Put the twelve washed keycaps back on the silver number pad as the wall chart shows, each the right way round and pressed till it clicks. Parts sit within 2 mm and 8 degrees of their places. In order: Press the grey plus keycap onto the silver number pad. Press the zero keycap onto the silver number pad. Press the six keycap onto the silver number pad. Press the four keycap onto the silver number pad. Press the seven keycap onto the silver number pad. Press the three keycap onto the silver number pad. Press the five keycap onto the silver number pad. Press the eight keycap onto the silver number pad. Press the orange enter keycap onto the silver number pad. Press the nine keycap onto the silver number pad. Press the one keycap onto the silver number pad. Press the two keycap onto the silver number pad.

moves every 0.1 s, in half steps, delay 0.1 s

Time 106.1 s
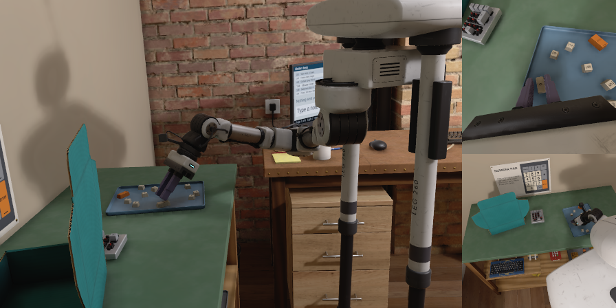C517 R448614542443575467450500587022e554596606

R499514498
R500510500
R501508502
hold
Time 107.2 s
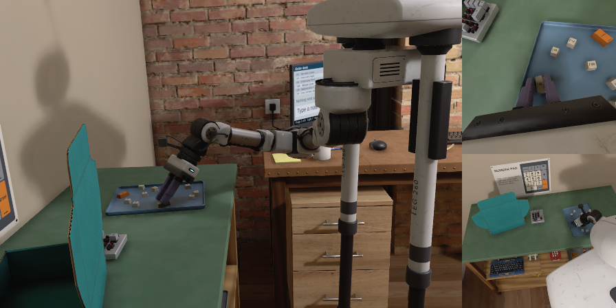C517 R448617542443576468451500587015e555598605

hold
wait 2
R499488498
R498474496
R497452488500496500500
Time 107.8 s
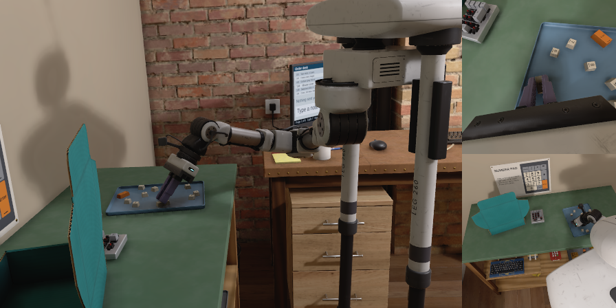C517 R448615542443576467451500587014e554598605

R492436475502490499500
R482428444505474496500
R474434413507458492500
R467452385507448492500
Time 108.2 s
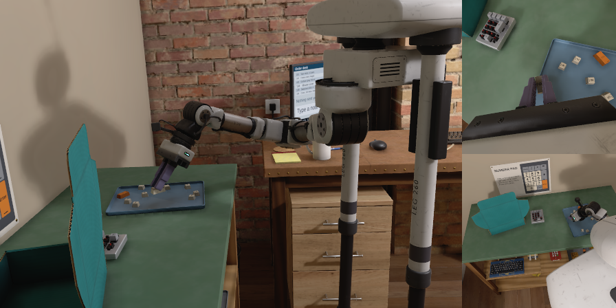C517 R445603534449578463441499580014e546589607

R466470372504444494500
R464486369500442496500
R464496369499442498500
R464504369496442500500
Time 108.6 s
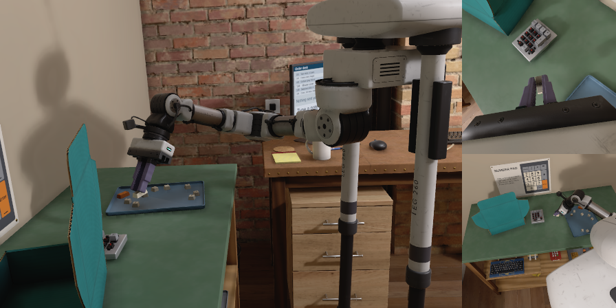C517 R438598509470581449414501552014e521580598

R466508372492444502500
R468518382488450503500
R473526398488458503500
R479538424491472504500
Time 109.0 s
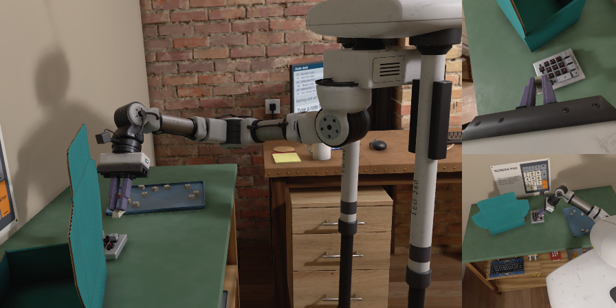C517 R431600485491578438401501516014e501581581

R487542449495484503500
R492536473
R497524488
R499514498
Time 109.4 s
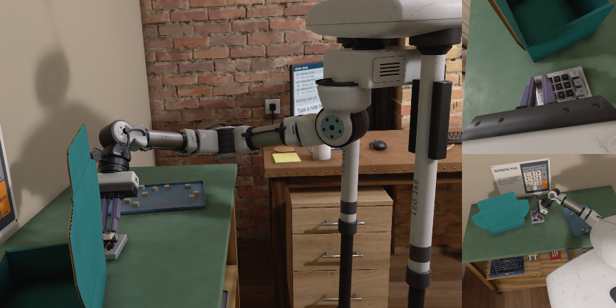C517 R428607475497575435400500506014e495585572

hold
hold
hold
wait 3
R498504501500498500500
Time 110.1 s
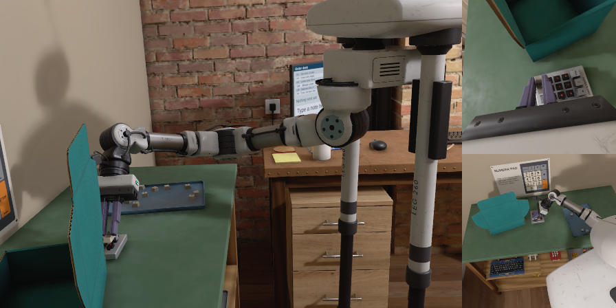C517 R428608475496576435400500506014e495586572

R497508504
R499510503
R498508501
R500506500
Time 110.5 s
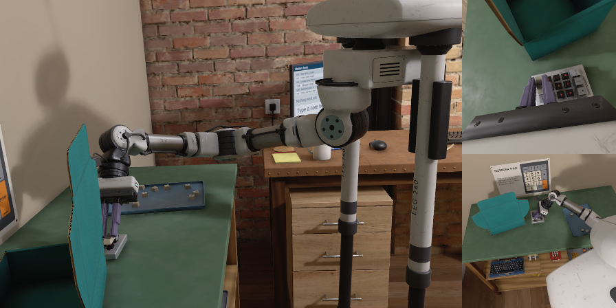C517 R428610476497576435400500505014e495587572

R500504500
hold
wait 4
R500502500
R500502500499498503500
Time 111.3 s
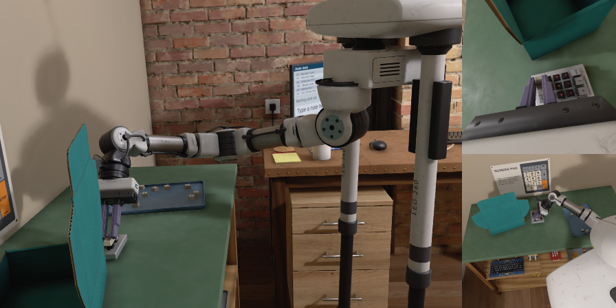C517 R428610475497576435400500505014e495587572

R500502500
R500502500500500500500
R500504500
R500506500
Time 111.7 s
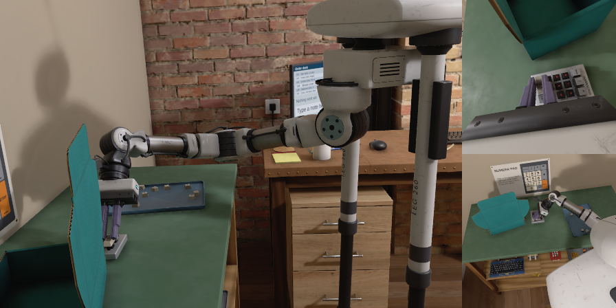C517 R428611475497575434400500505014e495588572

R499508498
R499510498
R499512498
R499514498
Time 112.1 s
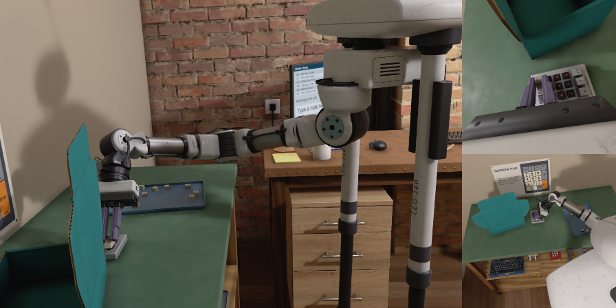C517 R428612475497575434400500505014e495588571

hold
R498512496
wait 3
R499508498
R498502501500500500510
R498502501500500500505
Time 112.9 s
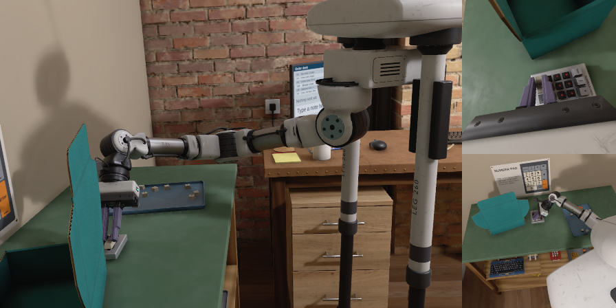C517 R428612475497575434400500505014e496588572

hold
hold
hold
hold
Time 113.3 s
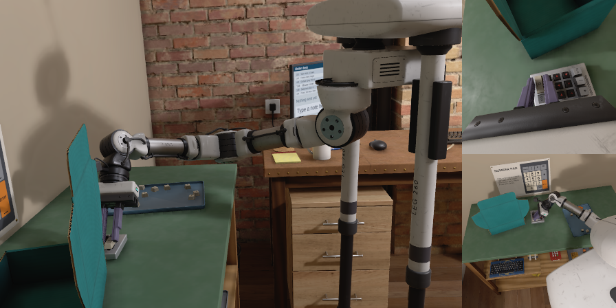C517 R428612475497575434400500505019e496588572

R500498500
R500488500
R501474502
R500454518504508498500
R499442540509518496500e504460522
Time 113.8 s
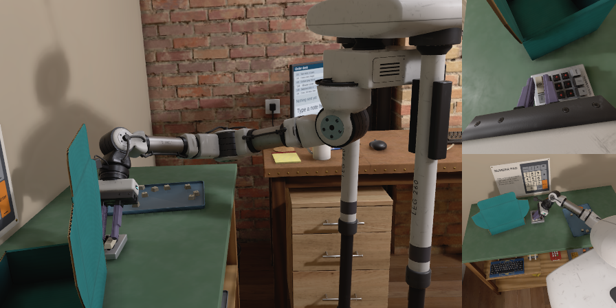C517 R428610476497575434400500505019e495587572

R498444570515538490500e517450541
R497456590523554487500e526444550
R495472605523568487500e537440558
R496484608522572490503e543446557
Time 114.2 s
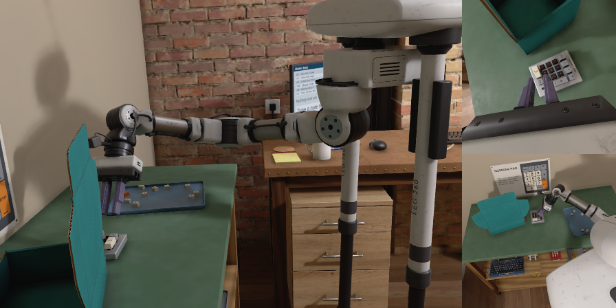C517 R428600488487582444404504528019e498578579

R498494612517574494500
R498496612514574498500
R499500614511576504500
R499504614506576508500
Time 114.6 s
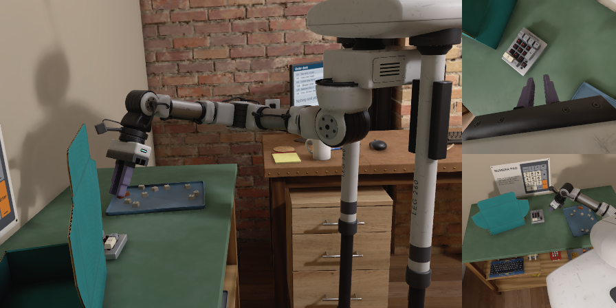C517 R427598510468588466430502572022e508568591

R501512613502574513500
R500520611499572516500
R502532601498568519500e555530531
R501544586496560520500e546544522
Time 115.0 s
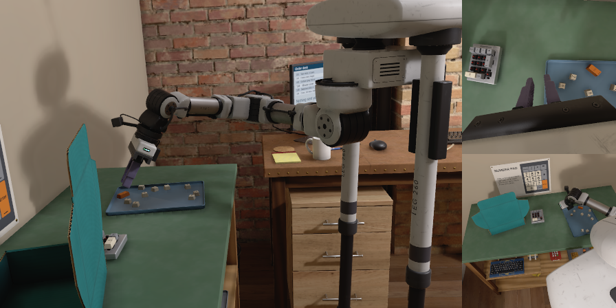C517 R428600532449585489475498597022e521566600

R502556555496542515500e533548513
R501560530498524510500e520540506
R501548511
R501530502
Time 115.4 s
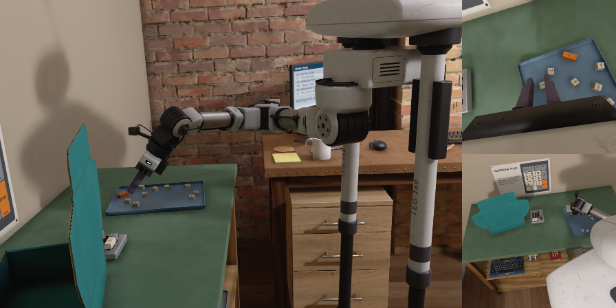C517 R428610545439579504506499600022e528575603

R500514500500500500500
hold
hold
hold
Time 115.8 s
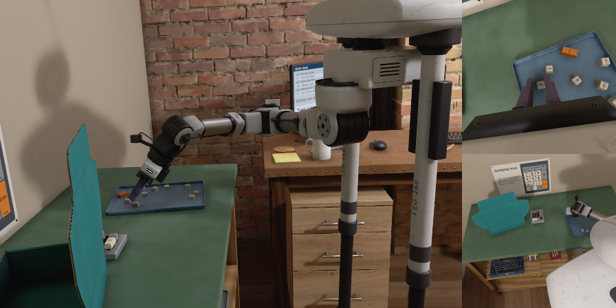C517 R428614545439579505507499600022e529577603

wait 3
R500506500499502498500
R499510498
R499514498
R500514500
R500510500
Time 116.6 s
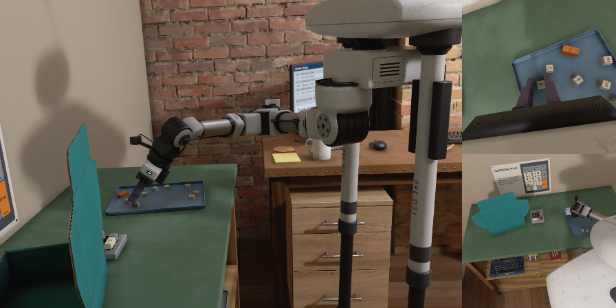C517 R428615545440580505508500600022e528578603

R500506500
hold
hold
R500500500498500501478
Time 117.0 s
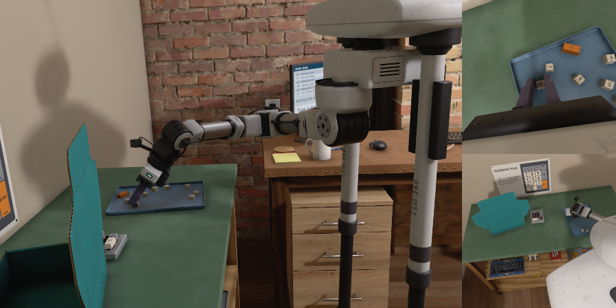C517 R428617545440579505508500600022e529579603

hold
hold
hold
hold
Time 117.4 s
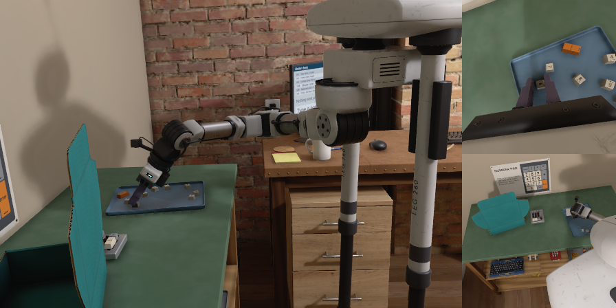C517 R428617545439579504508501600018e529579603

hold
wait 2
R500490500
R499476498
R498452487503492496500
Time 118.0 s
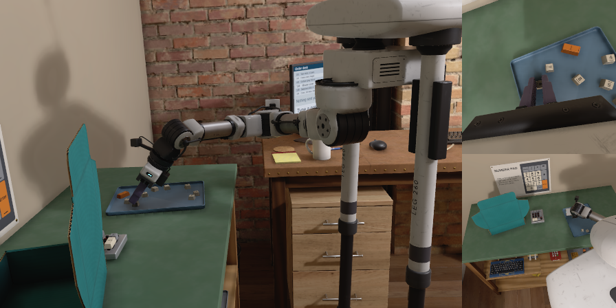C517 R428616545439579504508501600013e529579603

R496436473505480491500
R491434449506462484500
R488446428506444480500
R485460414506432480500
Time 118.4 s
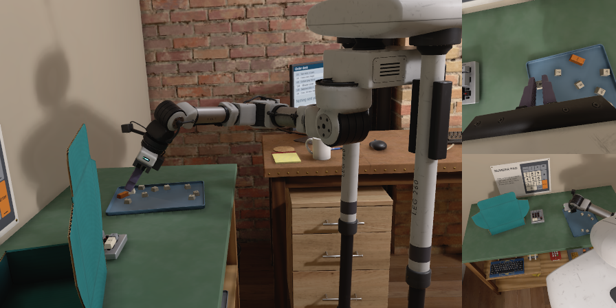C517 R427604538445584497490497599013e524571602

R487474409504428480500
R487484404499426485500
R487492404495426489500
R487498404493424495500
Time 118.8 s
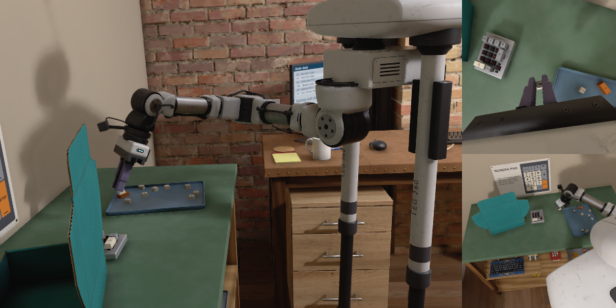C517 R424599520463590475443499582013e512565594

R490502405490426498500
R490504405486426502500
R490506409483428506500
R491512416480434509500
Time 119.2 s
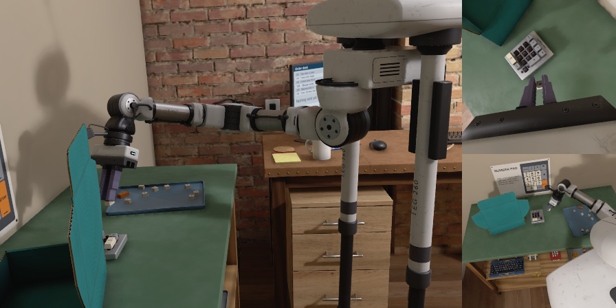C517 R422599501482587454410504543013e501569583

R492518422480442509500
R492528433484458508500
R494534445490474507500
R495530467494488505500
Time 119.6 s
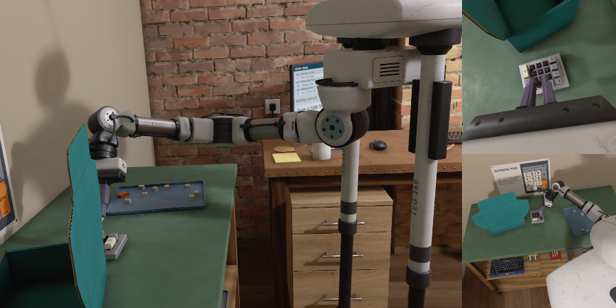C517 R420603486496580441400502508013e493577572

R498522486
R499512498
R500506500
hold
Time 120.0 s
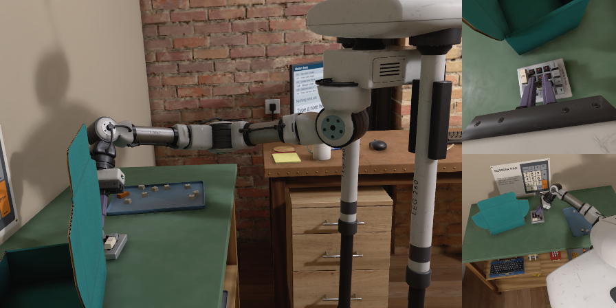C517 R419607483497579439400500505013e492580569

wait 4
R500504500
R499510498
R499514498500498500500
R500514500
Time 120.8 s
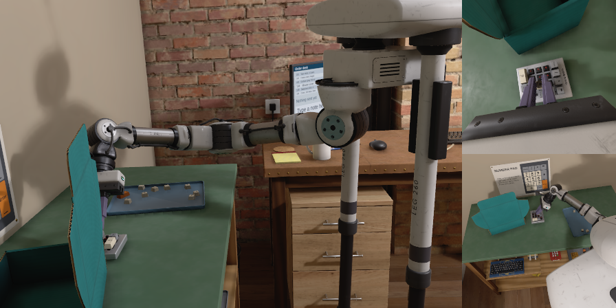C517 R419609483497579439400500505013e492581569

R500512500
R500510500
R500508500
R500506500
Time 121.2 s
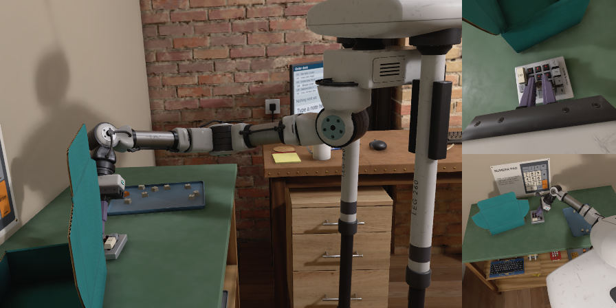C517 R419611483497579439400500504013e492582569

R500506500
R499508498
R499512498
R501516497
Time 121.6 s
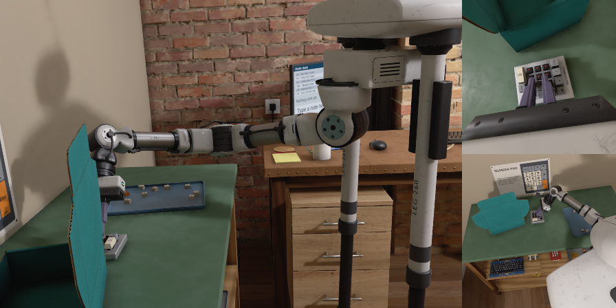C517 R419612483497579439400500504013e492583569

hold
hold
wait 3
R499508498
R500502500501500497510
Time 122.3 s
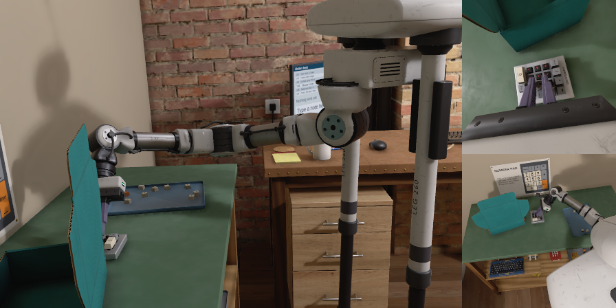C517 R419612483497579439400499504013e493583569

R500500500501500497505
hold
hold
R500498500
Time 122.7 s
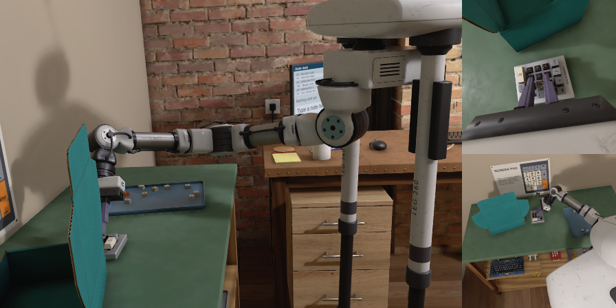C517 R419612483498579439400500504018e492583569

R500488500
R499476503
R501456517
R504444540500502500500
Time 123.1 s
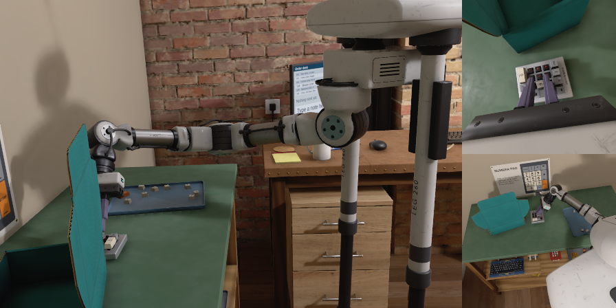C517 R419609483498579439400500504018e492581569

R506444577503504501500
R507454607504504500500
R509472626506504499500
R510484633508504498500
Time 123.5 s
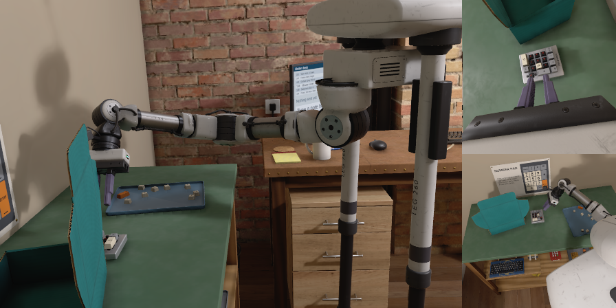C517 R420598500496581441400500507018e496576576

R511494634507506497500
R511498634505506497504
R509502635506506499500
R510502637508506498500
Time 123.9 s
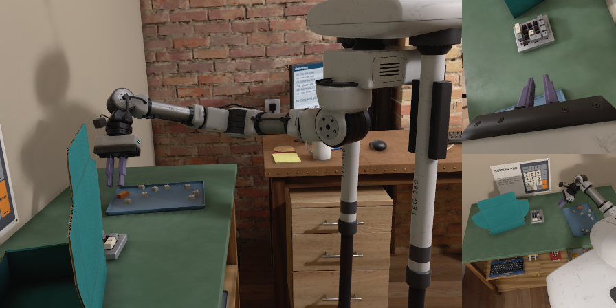C517 R423597527495583445401501511018e505574587

R511502634508506498500
R511504634506506499500
R511510634506506499500
R512520632506506499500
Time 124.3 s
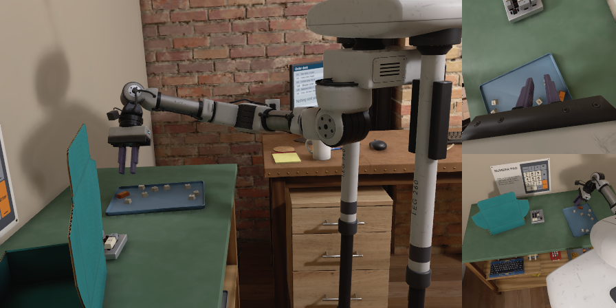C517 R425598554493586449401501515022e514572595

R509536616506504499500
R507550594506504499500
R504558560
R503558530
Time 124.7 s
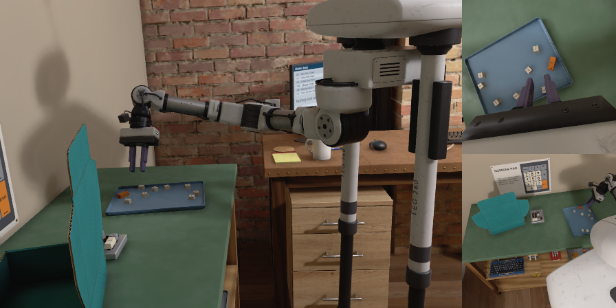C517 R427605576492588453402500518022e519573598

R501548511
R499532503
R500514500
hold
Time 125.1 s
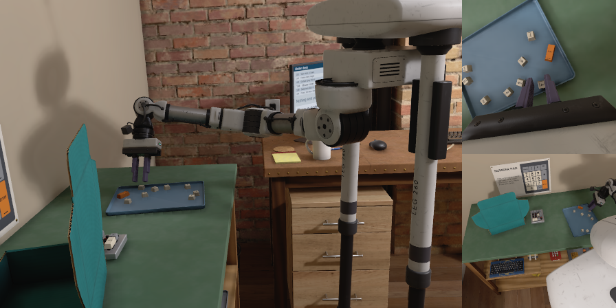C517 R427614578492588453402500518022e520577598

hold
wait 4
R499506503500502500500
R496510506500504500500
R498514505
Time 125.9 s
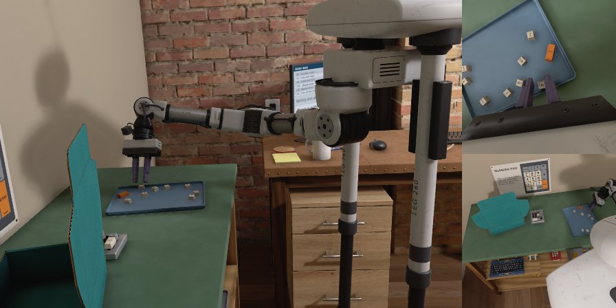C517 R427614578491588453402500519022e520577598

R498514501
R500512500
R500508500
hold
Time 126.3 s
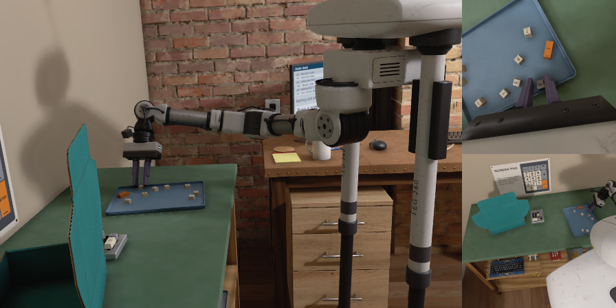C517 R426617579491588453402500520022e520579598

hold
R500500500501500502478
hold
R500500500500500500500
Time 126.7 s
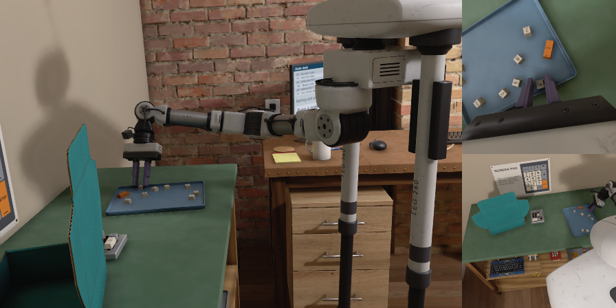C517 R426617579490588453402499520022e520579598

hold
hold
hold
R500488500
R498472496
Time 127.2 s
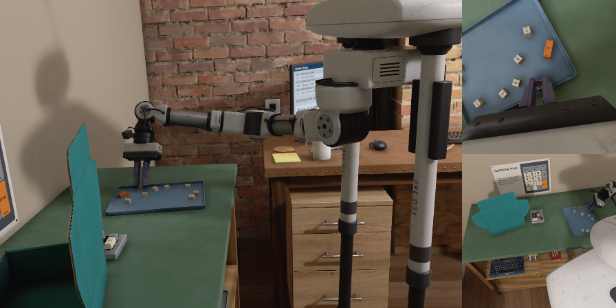C517 R426617579490588453402500520014e520579598

R499446485500498500500
R497428466500494500500
R495424429500490500500e477472489
R493434397500486500500e469478482
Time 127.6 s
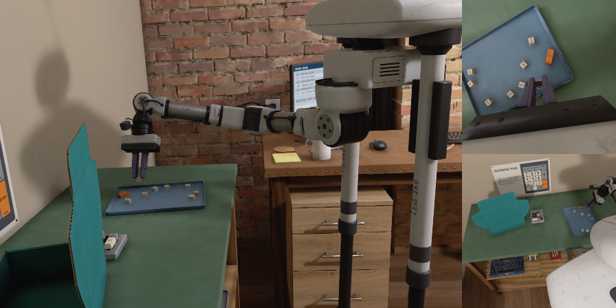C517 R426608576491588453402500518014e519574598

R492456371500484500500e464488475
R490474363500484500500e459496469
R489490357500488500500e457500465
R489496357500492500500e458502463
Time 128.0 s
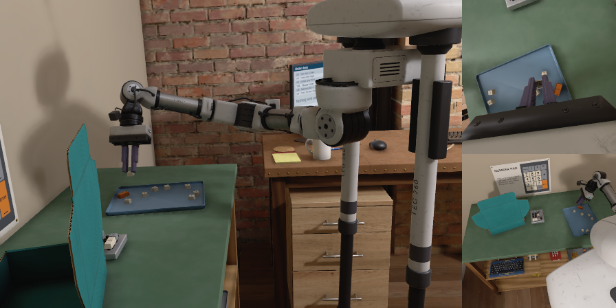C517 R425598553496588453400500508014e512571593

R490498358
R490500358
R489500357
R489500357
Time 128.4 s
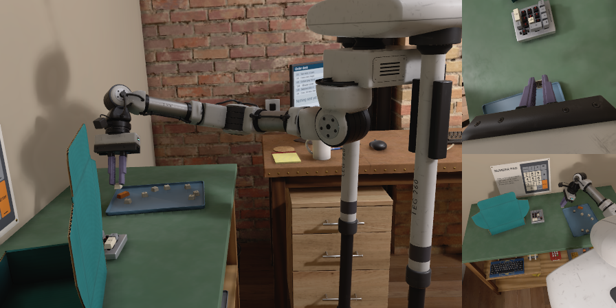C517 R422598524498588453400500505014e503571585

R489502357
R489508361
R490516367
R491524380
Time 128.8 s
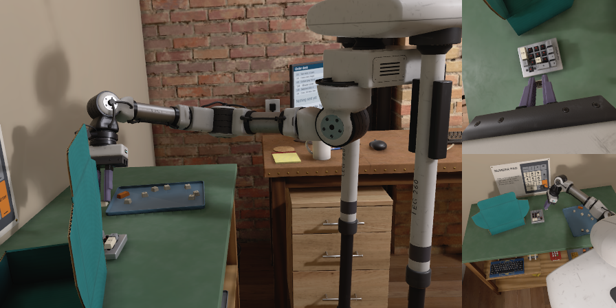C517 R420598495498588453400500505014e492570572

R493534406
R496542436
R497538466
R499528485
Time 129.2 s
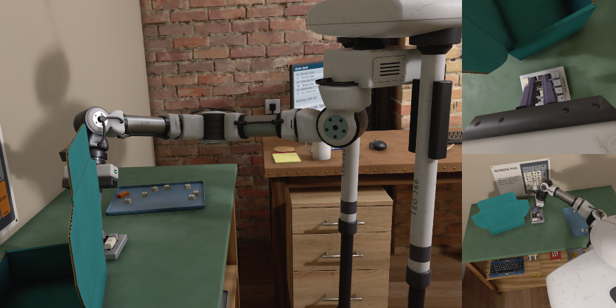C517 R419604475498588453400500505014e486571560

R500514496
hold
hold
hold
hold
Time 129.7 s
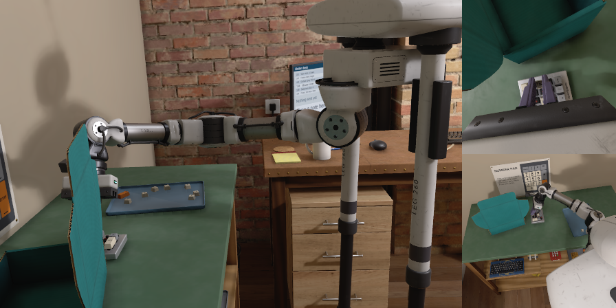C517 R419608473498588452400500505014e486573559

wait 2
R500504500
R499508503
R499512503
R498512501
R500510500
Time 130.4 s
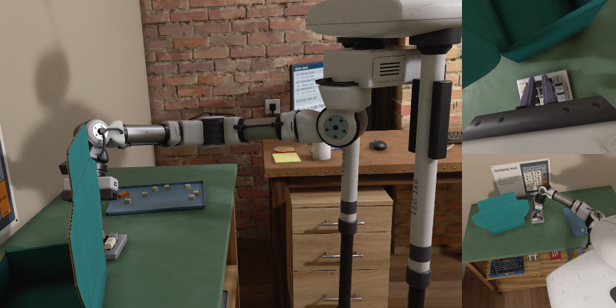C517 R418610473498588452400500505014e486574560

R500508500
R500506500
R500506500
R502508499
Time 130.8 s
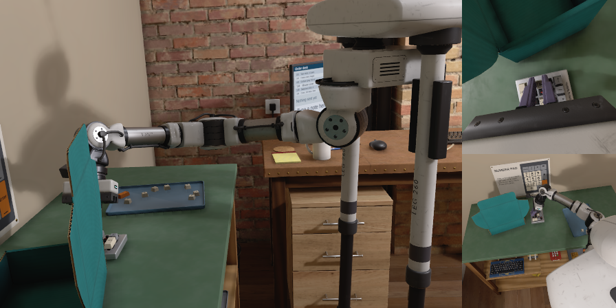C517 R418611473498588452400500505014e486575560

R502510499
R499512498
R499514498
hold
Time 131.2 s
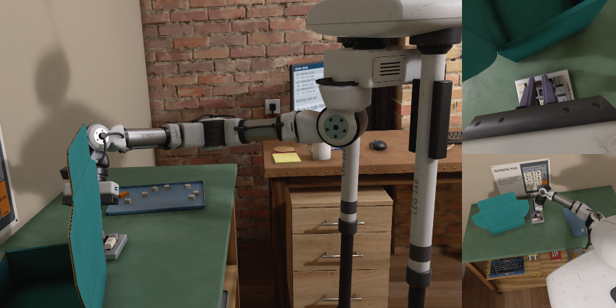C517 R418612473497588452400500505014e486575560

R499512498
R499512498502500499500
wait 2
R500506500
R498502501500500500510
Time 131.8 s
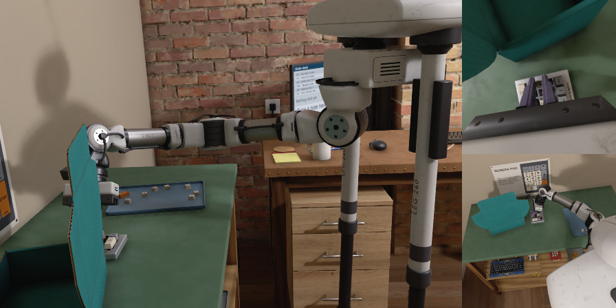C517 R419612473497588452400500505014e486575560

R498500501500500500505
hold
hold
R500500500
